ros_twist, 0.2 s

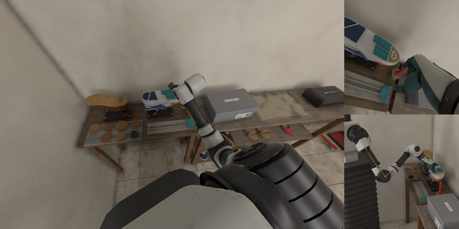R 477 -377 230, 1 -1 -100, 87 -48 1, 34, tips 15 13 124, 15 81 125, 6 44 75, -10 41 66, -21 39 59. Base. Head -30 52. Camera 58 -42 754, 54 -31 -79, -50 -87 0

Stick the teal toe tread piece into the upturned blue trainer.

twist: {linear: {x: -0.087, y: -0.042, z: 0.003}, angular: {x: 0.01, y: -0.03, z: 1.08}}
gripper: {position: 0.034}
thumb: {thumb_x: 0.000, thumb_y: 0.000, thumb_z: 0.000}
index: {index_x: 0.000, index_y: 0.000, index_z: 0.000}
middle: {middle_x: 0.000, middle_y: 0.000, middle_z: 0.000}
ring: {ring_x: 0.000, ring_y: 0.000, ring_z: 0.000}
little: {little_x: 0.000, little_y: 0.000, little_z: 0.000}
cmd_vel: {linear: {x: 0.000, y: 0.000}, angular: {z: 0.00}}
head: {pan: 0.00, tilt: 0.00}
